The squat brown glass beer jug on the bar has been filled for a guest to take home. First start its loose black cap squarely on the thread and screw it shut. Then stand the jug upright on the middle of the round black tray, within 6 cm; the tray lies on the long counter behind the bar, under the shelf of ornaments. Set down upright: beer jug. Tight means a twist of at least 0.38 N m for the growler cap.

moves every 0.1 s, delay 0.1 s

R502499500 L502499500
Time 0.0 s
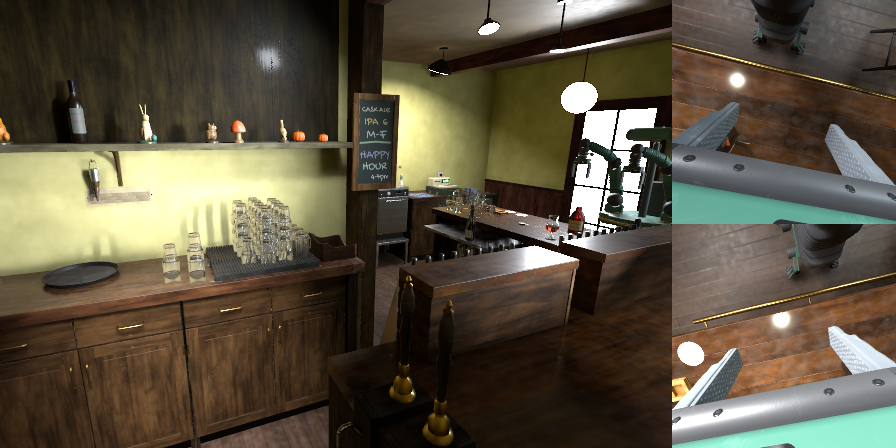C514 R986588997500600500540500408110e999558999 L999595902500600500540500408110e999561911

R502497500 L502497500
R502492500e499494499 L502492500e499494500
R501485500e499486500 L501486500e499486500
R501479500e499480500 L501479500e499480500
R502474500e498479499 L502474500e498479499
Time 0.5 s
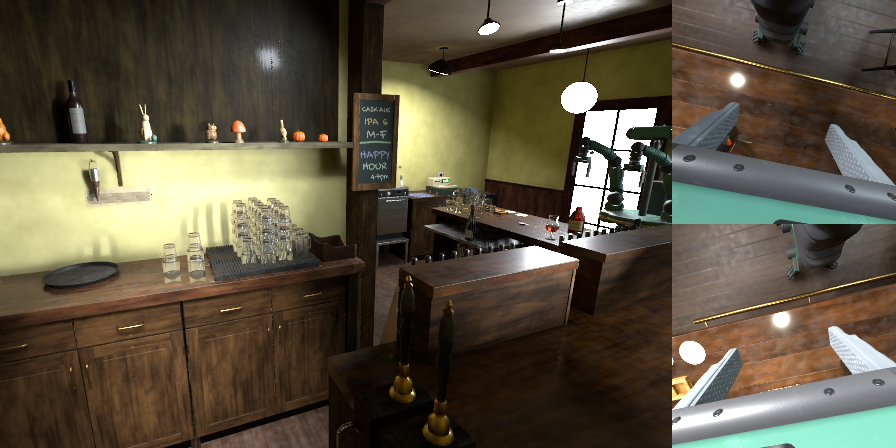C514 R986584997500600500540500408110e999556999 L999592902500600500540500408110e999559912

R502471499e496479498 L502471500e496479499
R502473500e496479499 L502473499e497479499
R502476500e498479499 L502476499e498479500
R502478500e499479499 L502478500e499479500
R502477499e499479500 L502478500e499479500
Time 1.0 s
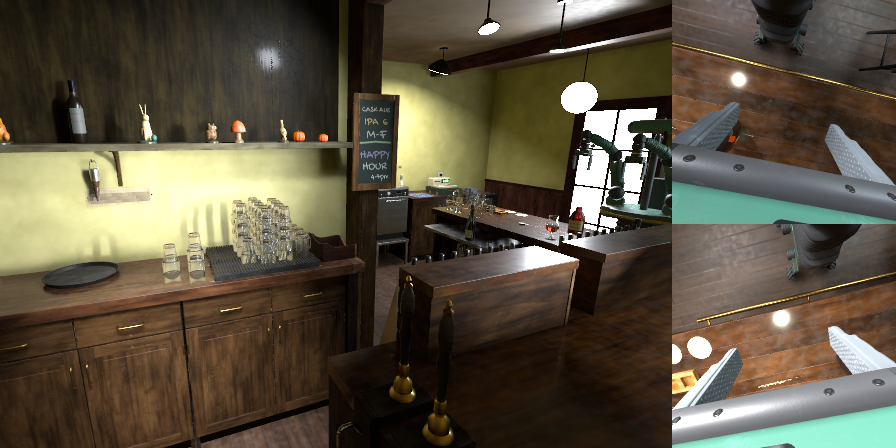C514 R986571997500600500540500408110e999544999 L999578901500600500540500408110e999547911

R502477500e499479500 L502478500e499479499
R502478500e499479500 L502478500e499479500
R502479499e500479499 L501479500e499479500
R502478500e499479499 L501478500e499479500
R501477500e499479500 L502477499e499479499
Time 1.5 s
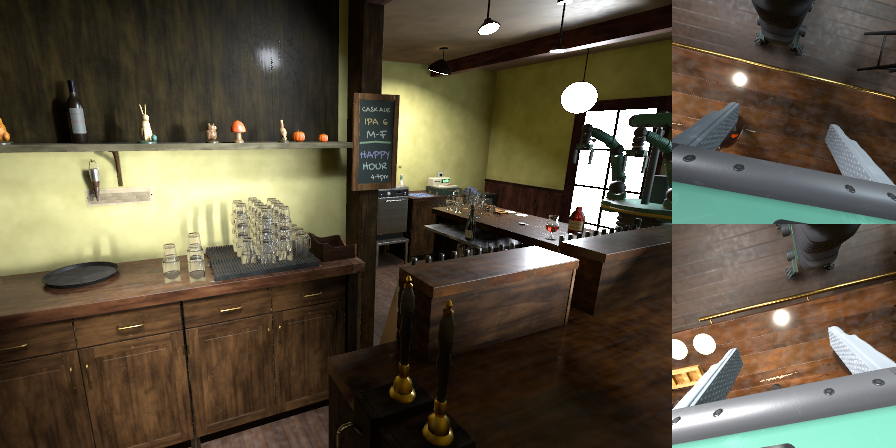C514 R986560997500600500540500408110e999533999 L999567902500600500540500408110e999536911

R501476500e498479500 L502477499e499479500
R502478500e500478500 L502478500e500478500
R502482499e503477500 L502482500e503477500
R502488500e504483501 L502488500e503483500
hold
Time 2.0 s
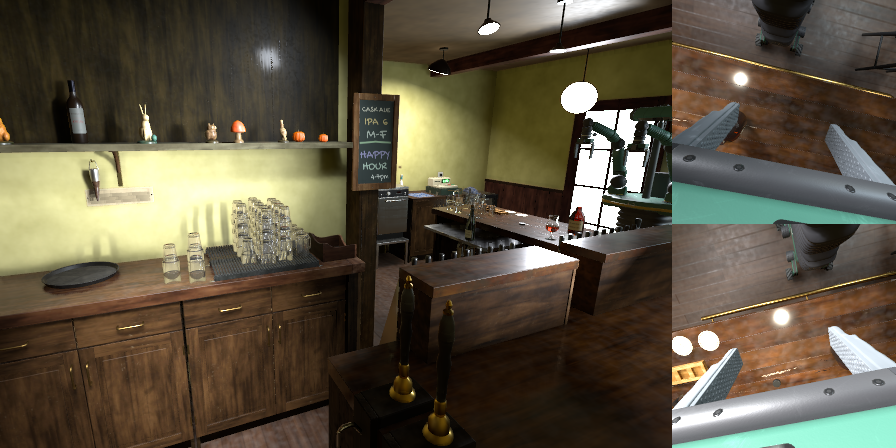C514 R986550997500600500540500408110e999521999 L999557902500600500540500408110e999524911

R502498500
hold
hold
hold
hold
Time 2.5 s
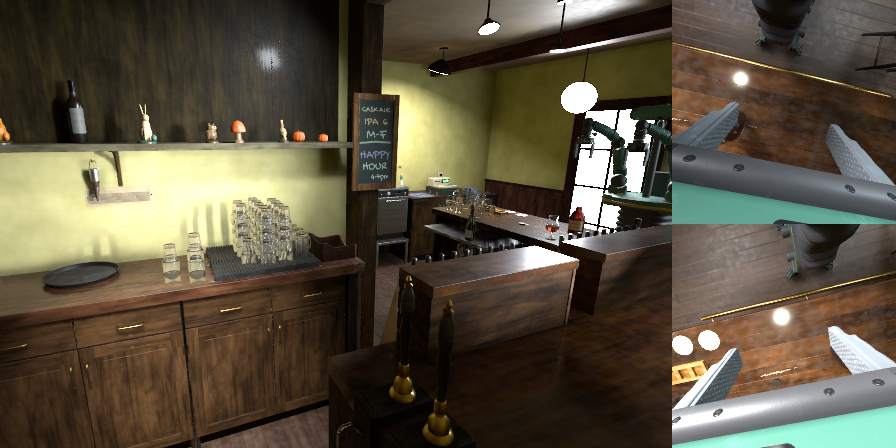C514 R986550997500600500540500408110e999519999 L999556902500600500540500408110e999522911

B500498500
B500495500
B500490500
B500485500
B500479500
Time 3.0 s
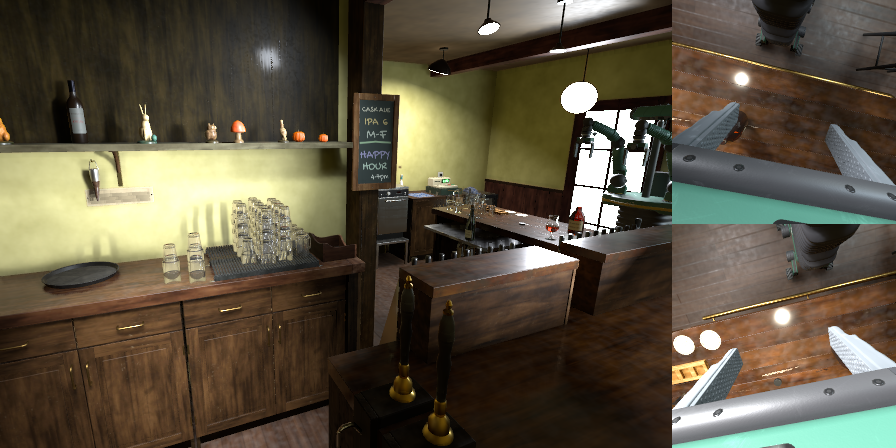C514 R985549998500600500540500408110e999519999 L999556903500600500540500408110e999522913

B500475500
B500471500
B500466500
B501462501
B501458501
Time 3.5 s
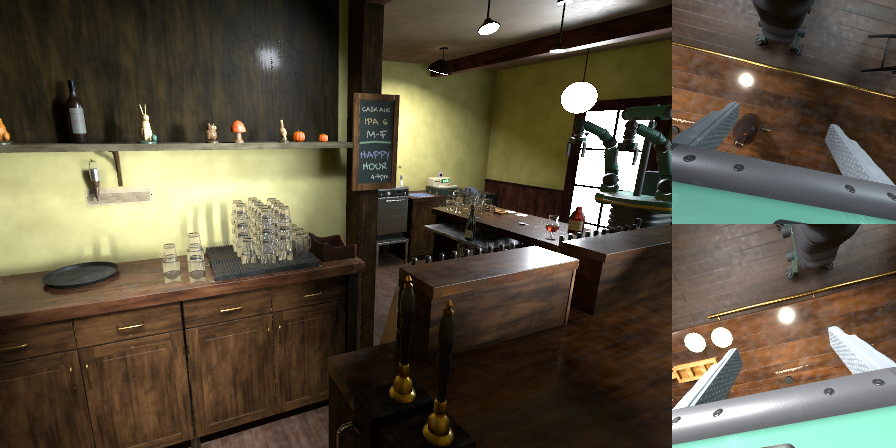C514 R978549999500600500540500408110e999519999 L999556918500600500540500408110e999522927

B500455500
B500451500
B500447500
B500443500
B500440501
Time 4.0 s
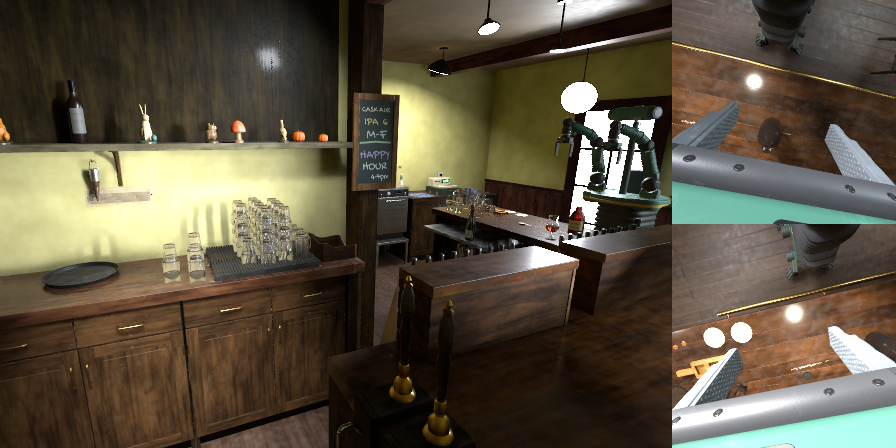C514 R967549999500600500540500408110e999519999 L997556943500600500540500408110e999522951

B501438501
B501436500
B500433500
B500431500
B501430500
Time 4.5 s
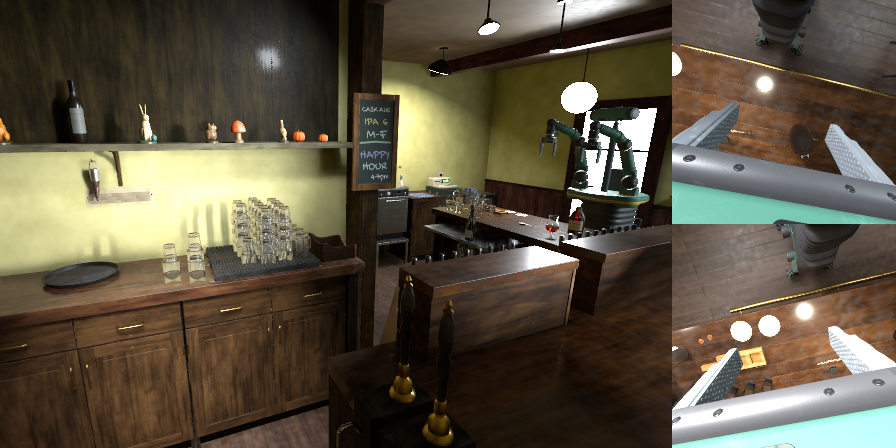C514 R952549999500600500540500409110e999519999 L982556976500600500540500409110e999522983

B501429501
R501499502 B500428501
B500427500
B500427500
B501427501
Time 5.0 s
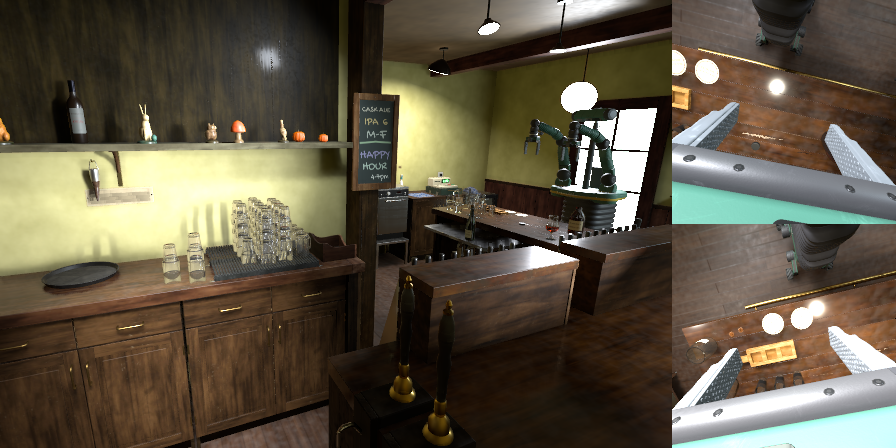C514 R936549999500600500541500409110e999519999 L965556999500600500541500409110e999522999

B501427501
B500428500
B500429500
B500430500
B501432500
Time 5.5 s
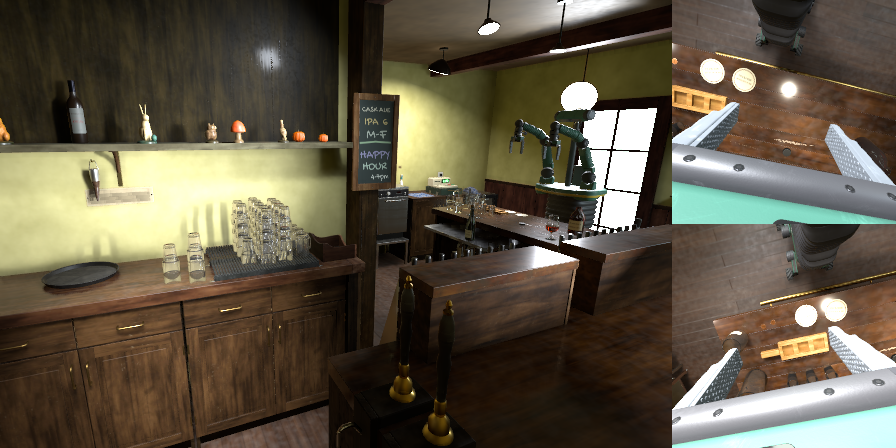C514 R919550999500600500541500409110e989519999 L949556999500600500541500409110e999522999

B501434501
B500436501
B500439500
B500442500
B500444500
